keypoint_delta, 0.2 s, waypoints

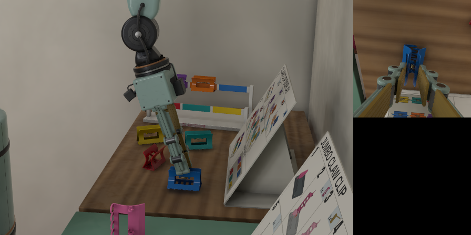R 21 534 1373, 30 95 -6, 18 0 98, 25. Camera 1386, 0 29 96, 100 -1 0

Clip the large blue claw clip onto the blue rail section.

R500490510501500504499500496
